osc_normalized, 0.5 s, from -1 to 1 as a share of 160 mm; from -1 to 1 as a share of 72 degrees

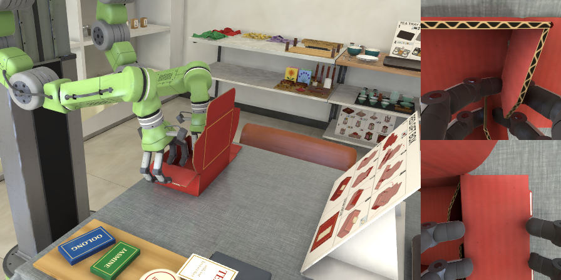R 497 -93 68, 24 23 -94, 3 -97 -23, 53, tips 18 -30 131, 18 39 133, -18 42 132, -18 -25 126. L 489 122 22, 19 3 -98, -3 100 2, 0, tips 20 18 147, 18 4 139, -18 -6 144, -18 8 144. Base. Camera 949 -790 551, -40 81 -42, 88 47 6

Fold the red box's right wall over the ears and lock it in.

[0.070, 0.188, -0.041, -0.071, -0.139, -0.023, 0.44, 0.000, 0.000, 0.000, 0.000, -0.039, -0.020, 0.000, -0.075, -0.028, 0.000, -0.041, 0.020, -0.003, 0.003, 0.001, 0.000, 0.000, 0.000, 1.00, 0.000, 0.000, 0.000, 0.000, 0.000, 0.000, 0.000, 0.000, 0.000, 0.000, 0.000, 0.000, 0.000, 0.001, 0.001]
